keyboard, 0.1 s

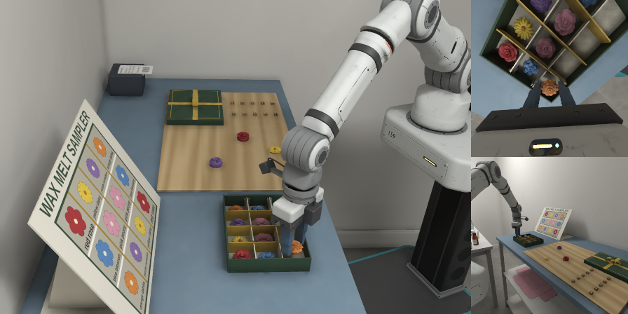R 147 673 787, 1 100 1, 66 -1 75, 35. Base. Camera 721, 2 51 86, 100 -4 0

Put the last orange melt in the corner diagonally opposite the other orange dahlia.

> a1 f1 z15
